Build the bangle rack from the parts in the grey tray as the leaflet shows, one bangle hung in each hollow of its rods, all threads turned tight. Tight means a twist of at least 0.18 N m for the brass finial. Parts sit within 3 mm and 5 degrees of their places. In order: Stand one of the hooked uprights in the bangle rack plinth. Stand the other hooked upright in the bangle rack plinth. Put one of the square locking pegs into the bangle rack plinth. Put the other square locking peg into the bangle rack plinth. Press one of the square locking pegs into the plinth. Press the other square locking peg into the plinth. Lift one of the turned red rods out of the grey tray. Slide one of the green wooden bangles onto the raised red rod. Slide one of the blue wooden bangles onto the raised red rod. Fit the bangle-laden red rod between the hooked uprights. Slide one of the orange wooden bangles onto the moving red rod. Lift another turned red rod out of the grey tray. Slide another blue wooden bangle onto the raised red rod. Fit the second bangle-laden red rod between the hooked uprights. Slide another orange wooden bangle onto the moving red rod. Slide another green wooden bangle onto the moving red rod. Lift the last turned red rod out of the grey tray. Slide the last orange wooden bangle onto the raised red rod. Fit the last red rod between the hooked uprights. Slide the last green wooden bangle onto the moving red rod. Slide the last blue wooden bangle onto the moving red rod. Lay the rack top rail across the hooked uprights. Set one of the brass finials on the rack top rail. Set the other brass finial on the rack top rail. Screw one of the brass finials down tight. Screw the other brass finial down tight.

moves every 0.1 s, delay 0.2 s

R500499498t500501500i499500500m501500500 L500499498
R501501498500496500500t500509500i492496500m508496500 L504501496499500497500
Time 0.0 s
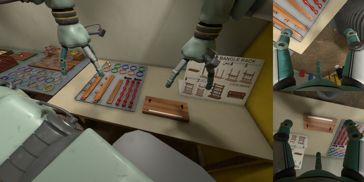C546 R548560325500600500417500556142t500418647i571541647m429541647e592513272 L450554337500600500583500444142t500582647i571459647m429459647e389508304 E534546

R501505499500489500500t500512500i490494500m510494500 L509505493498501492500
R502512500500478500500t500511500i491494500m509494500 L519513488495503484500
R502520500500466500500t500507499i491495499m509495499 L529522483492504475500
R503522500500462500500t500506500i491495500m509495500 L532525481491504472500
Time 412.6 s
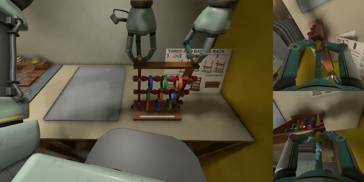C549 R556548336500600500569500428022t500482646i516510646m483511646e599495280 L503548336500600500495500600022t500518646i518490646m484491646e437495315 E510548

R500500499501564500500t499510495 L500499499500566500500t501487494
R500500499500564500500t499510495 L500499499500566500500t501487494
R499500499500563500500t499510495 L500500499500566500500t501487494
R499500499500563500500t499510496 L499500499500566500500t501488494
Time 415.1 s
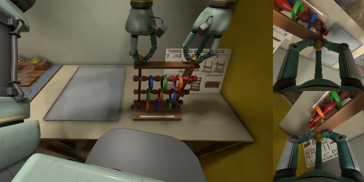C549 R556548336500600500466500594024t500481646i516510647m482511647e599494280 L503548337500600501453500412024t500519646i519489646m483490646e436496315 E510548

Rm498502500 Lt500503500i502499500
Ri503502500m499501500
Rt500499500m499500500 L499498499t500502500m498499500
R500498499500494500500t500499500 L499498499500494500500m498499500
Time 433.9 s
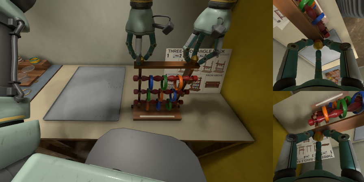C549 R556549336500600500428500570033t500475647i521512647m479512647e599495280 L503549337500600500495500400034t500525647i522487647m479488646e436496315 E510548

R499499499500437499500 L499499499500438500500
R499498498500437499500 L499498498501437500500
R499498498500437500500 L499499498501437500500
R499499498499438500500 L499499499501437500500
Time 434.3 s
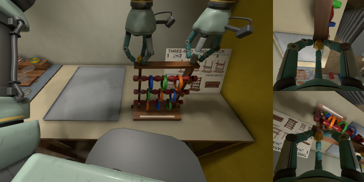C549 R556549336500600500400500500033t500475647i522512647m479512647e599495280 L503549337500600500566500425034t500525647i521487647m479488646e437496315 E510548

R500499499499438500500 L499499499500437499500
R500499499500437500500 L499499499500437499500
R500499499500437500500 L499499499500438500500
R499499499500437500500 L499499499500438500500
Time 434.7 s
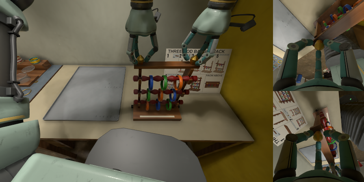C549 R556549336500600500428500430033t500475647i522512647m479512647e599495281 L503549337500600500600500492034t500525647i521487647m479488646e436495315 E510548

R499499499500438500500 L500498499500438500500
R499498499500437500500 L500498498500437500500
R500498499500437500500 L500498498500437500500
R500498499500437500500 L499499498500437500500
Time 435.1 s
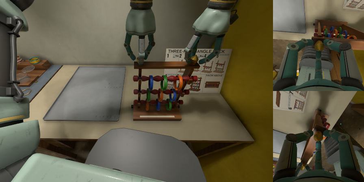C549 R556549336500600500498500400033t500475647i522512647m479512647e599496281 L503549337500600500577500564034t500525647i521487647m479488646e436495315 E510548

R500499498500438500500 L499499499501437500500
R499499498500438500500 L499499499501438500500
R499499498500437500500 L500499499500438500500
R499498499500437500500 L500499499500438500500
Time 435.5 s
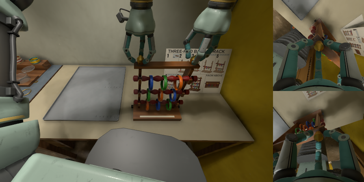C549 R556549336501600500568500427033t500475647i522512647m479512647e599496281 L503549336500600500510500599034t500525647i521487647m479488646e436495315 E510548

R499498499500437500500 L500499499500437500500
R499498499500437500500 L499499499500437500500
R499499499500437500500 L499498499500437500500
R500499499499437500500 L499498498500437500500
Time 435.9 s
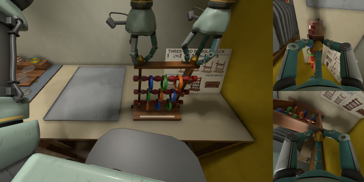C549 R556549336500600500600500495033t500475647i522512647m479512647e600496281 L503549337500600500438500579034t500525647i521487647m479488646e437495315 E510548

R500499499499438500500 L499498498500437500500e502498498
R500499498500438500500 L500499498500438500500
R499499498500437500500 L500499499501438500500
R499498498500443500500 L500499499501444500500
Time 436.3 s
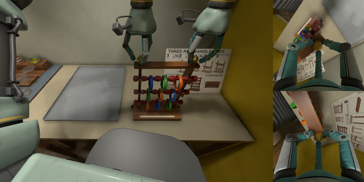C549 R556549336500600500575500566033t500475647i522512647m479512647e600496281 L503549336500600500401500513034t500525647i521487647m479488646e437495314 E510548

R499498499500463500500 L499499499501463500500
R499498499500483500500 L499499499500483499500
hold
hold
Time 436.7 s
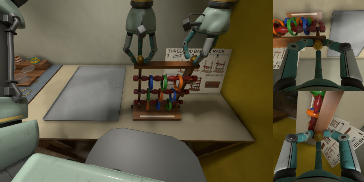C549 R556548336500600500517500599033t500475647i522512647m479512647e600496281 L503548336499600500414500449034t500525647i521487647m479488646e437494314 E510548

L499499499500500500500
Rt500506500i496498500m504497500 Lt500494500i496503500m504502500
hold
Rt500506500i496498500m504497500 Lt500494500i495503500m504502500
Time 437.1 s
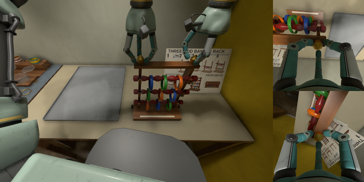C549 R556548336500600500513500599033t500475647i521512647m479512647e600496281 L503548337500600500416500445033t500525647i521487647m479488646e437494314 E510548

Rt500506500i495497500m505498500 Lt500499499i499501499m504502500
Rt500504498i495497498m505498498 Lt500500499m504502500
Rt500509495i489493494m511494494 Lt500495498i494504497m504502498
Rt500513493i483490490m517490490 Lt500489496i487507494m509505495
Rt500514493i482490490m518490490 Lt500488495i485509493m511506493
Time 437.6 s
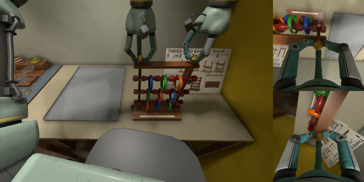C549 R556548336500600500513500599024t500481648i518511647m482510647e600496281 L503548337500600500416500445026t500521647i520489647m483490647e437494314 E510548

R500499499500506500500 L499499498500506500500m511507494
R499499499500526500500e497498501 L499499498500526500500
R499499499500546500500m517490490 L499498498500545500500t500490496
R499498499501558500500 L499498499500558500500i487509494
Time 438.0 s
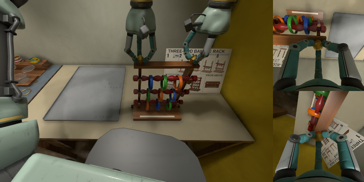C549 R556548336500600500514500599022t500482646i517510646m483509646e600496281 L503548337500600500415500447023t500518646i518489646m484491646e437494314 E510548

R500499499501561499500 L500499499500561500500
R500499499501562500500 L500499499500563500500
R500499498500563500500 L500499499500563500500i488510494m512505495
R499499498500563500500 L499499499500563500500
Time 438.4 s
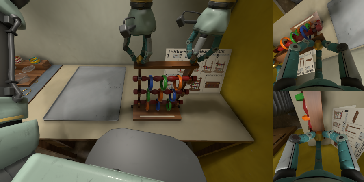C549 R556549336500600500569500572022t500482646i517510646m484509646e599496281 L503549336500600500400500506023t500519646i517489646m483492646e436494314 E510548

R499499498500563500500 L499499499500563500500
R499499499500563500500 L499499498500563500500m513504494
R499499499501563500500 L499499498500563500500
R500499499500563500500 L499499498500562500500
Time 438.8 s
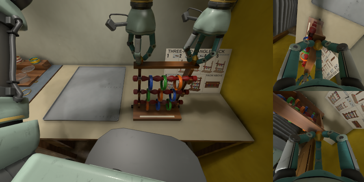C549 R556549336500600500600500503022t500482646i517510646m484509646e599496281 L503549337500600500433500574023t500518646i517489647m483491646e436495315 E510548

R500499499500563500500 L499499499500562500500
R500499499500563500500 L499499499500562500500
R499499498500563499500 L499499499500563500500t500489495i487512493m514506493
R499499498500563499500e497498500 L499499499500563500500t500487495i486513492m516506492
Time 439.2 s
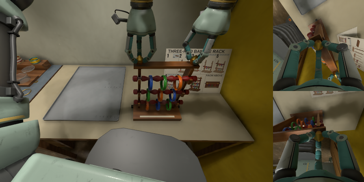C549 R556549336500600500574500432022t500482646i517510646m484509646e600496281 L503549336500600500503500600023t500518646i517489647m483491646e436495315 E510548

R499499498501563500500 L499499499500563500500t500486493i484514490m518507490
R499499499501563500500 L499499499500563500500t500488495i487512492m515505493
R500499499501563500500 L499499499500563500500t500490496i489511493m512504494
R500499499500563500500 L499499499500563500500
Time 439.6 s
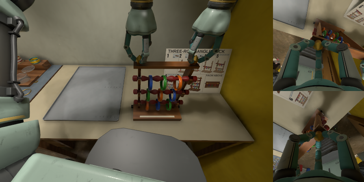C549 R556549336501600500505500400022t500482646i517510646m484509646e599495280 L503549336500600500572500569022t500518646i517489647m484491646e437496315 E510548

R499499499500563500500 L499499499500562500500i488511493m512505494
R499499499500563500500 L499499499500562500500
R499499499500562500500 L499499499500563500500
R499499499500562500500 L499499499500563500500
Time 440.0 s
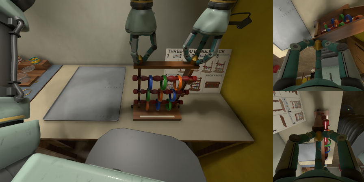C549 R556549336501600500434500425022t500482646i517510646m484509646e599495280 L503549337500600500600500500023t500518647i518489647m484491646e436496315 E510548

R499499498501563500500 L500499499500563500500
R499499498501563500500e497498500 L500499499500563500500
R499499499501563500500 L500499499500563500500
R499499499500563500500 L499499498500563500500
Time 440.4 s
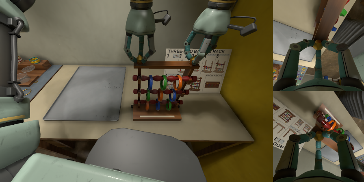C549 R556549336501600500400501492022t500482646i517510646m484509646e599495281 L503549337500600500571500430023t500518647i518489647m484491646e436496315 E510548

R499499499500563500500 L499499498500562500500
R500499499500563500500 L499499499500562500500
R500499499501556500500 L500499499500556501500
R500499499501537500500 L500499499500537501500
